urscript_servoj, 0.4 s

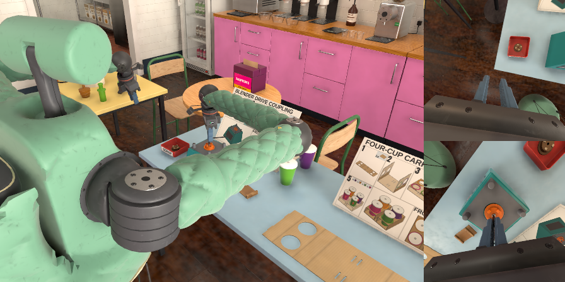R joints 82 7 -92 81 -98 86 -65, 782 208 176, 0 0 -100, 65 76 0, 4. L joints 122 84 -122 120 -105 79 26, 654 556 312, 29 14 -95, -17 -97 -20, 24. Torso joints 713. Base. Camera -211 -656 946, 65 56 -51, 65 -76 -1
servoj([1.4394, 0.1156, -1.6044, 1.4175, -1.7022, 1.4967, -1.1279]) # right
rq_move(245) # right
servoj([2.1245, 1.4670, -2.1289, 2.0979, -1.8261, 1.3838, 0.4514]) # left
rq_move(200) # left
set_torso([0.713])
set_base([0.000, 0.000, 0.0000])

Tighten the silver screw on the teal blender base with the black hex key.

servoj([1.4090, 0.1211, -1.5677, 1.4294, -1.7340, 1.5258, -0.2261]) # right
rq_move(255) # right
set_base([0.000, 0.000, 0.0005])
